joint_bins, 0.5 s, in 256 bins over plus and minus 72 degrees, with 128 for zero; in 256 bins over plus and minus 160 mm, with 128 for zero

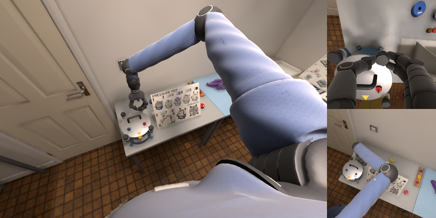R joints 97 19 -122 94 -60 4 -108, 773 -50 173, 0 0 -100, 4 -100 0, 23, tips 0 -23 176, 15 22 178, -15 22 176. Torso joints 875. Base. Head -19 50. Camera 132 -30 905, 60 -21 -77, -33 -95 0

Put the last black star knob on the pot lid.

124 130 135 127 122 124 168 13 128 128 128 128 128 128 128 128 128 128 128 128 128 128 128
